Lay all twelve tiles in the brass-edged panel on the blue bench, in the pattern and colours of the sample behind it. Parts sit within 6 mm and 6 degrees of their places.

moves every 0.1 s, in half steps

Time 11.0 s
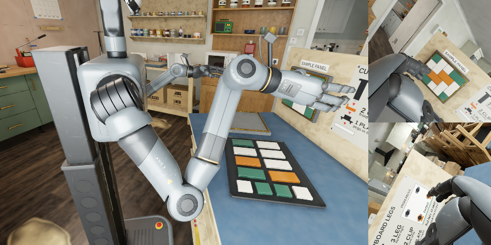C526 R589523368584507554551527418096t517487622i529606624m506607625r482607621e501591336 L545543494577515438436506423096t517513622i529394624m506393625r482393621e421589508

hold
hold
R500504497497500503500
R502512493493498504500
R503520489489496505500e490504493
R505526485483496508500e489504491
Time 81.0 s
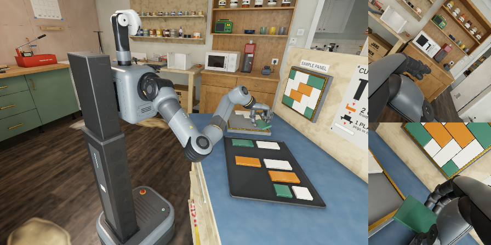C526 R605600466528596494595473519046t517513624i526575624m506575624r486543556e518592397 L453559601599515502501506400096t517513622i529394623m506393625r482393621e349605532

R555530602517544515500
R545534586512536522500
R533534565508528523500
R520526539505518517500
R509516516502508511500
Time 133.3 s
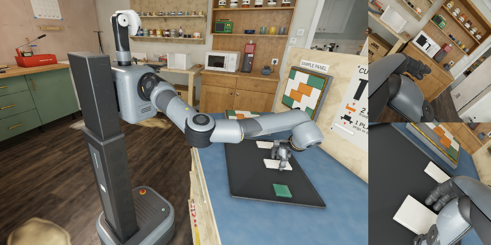C526 R602617405500600500515500599057t517510624i527584625m506584625r487540567e515565379 L453559601599515502501506400096t517513622i529394623m506393625r482393621e349605532

R500510500m500495500
Rt500505500i500496500m500495500
R500508500i500495500m500495500
Rm500495500
Rt501500500m500500499
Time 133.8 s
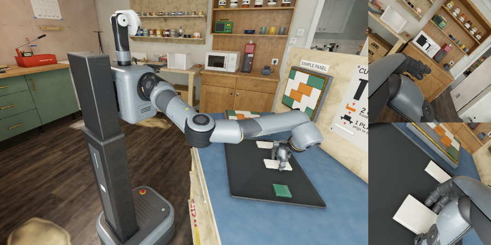C526 R602618405501600500515500599050t516511624i527580625m506576625r487540567e515565379 L452559601599515502501506400096t517513622i529394623m506393625r482393621e349605532

Ri500495500
Ri500495500m500501500
Ri499494499
Rt500501500
Ri499494500
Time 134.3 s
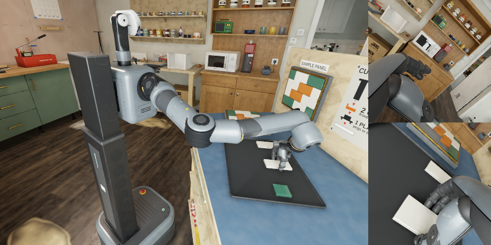C526 R602618405501600499515500599049t517511623i526576625m506578625r487540567e515565379 L452559601599515502501506400096t517513622i529394623m506393625r482393621e349605532

Rt500504500i500499500m500498499
Rt501509500i500497500m500496499r500500498
Rt501514499i500495499m500494499r500500497
hold
Rt501514499i499493499m500495499r500500497
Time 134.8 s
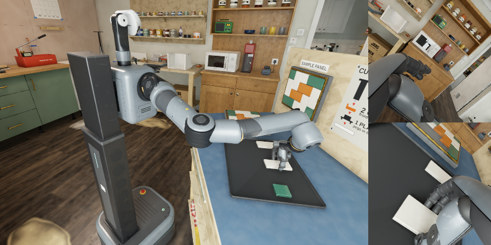C526 R602618405501600499515501599047t516512624i526575625m506576624r487541564e515565379 L452559601599515502501506400096t517513622i529394623m506393625r482393621e349605532

Rm500494499r500500497
hold
Rr500500497
R500506500
R500494500
R499476501r500501497
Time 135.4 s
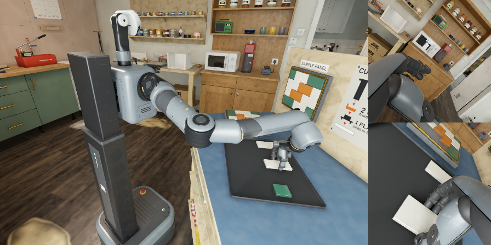C526 R602618405500600499515501599046t516513624i526575625m506575625r487541560e515565379 L453559601599515502501506400096t517513622i529394623m506393625r482393621e349605532

R495450513499500490500e482484484
R489432529495500477500e460484472
R480428555494500462500r500501499e440498466
R474434577496500452500
R469454595500500450500e431546482
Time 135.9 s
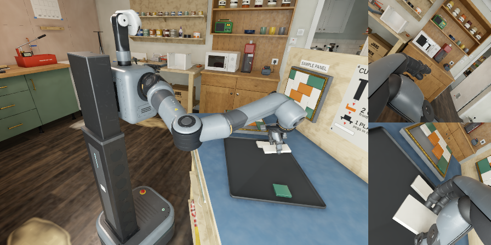C526 R600603414522598496515501599046t516513624i526575625m506575625r487542557e502564372 L453559601599515502501506400096t517513622i529394623m506393625r482393621e349605532

R470474608507500455500e445562497
R472486614514500471500
R474496615517498486500
R475500611519498496500
R477500610518498499500
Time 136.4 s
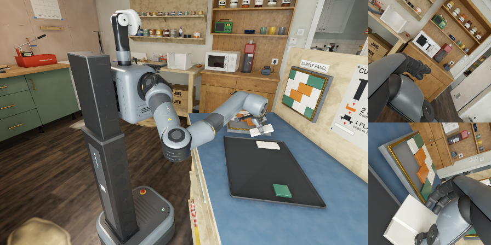C526 R594598447548587505514486598046t516513624i526575625m506575625r486542557e497575373 L453559601599515502501506400096t517513622i529394623m506393625r482393621e349605532

R477498610520498501500
R477500610520498503500
R478506611515496510500
R482512610511494520500
R485520607505492531500
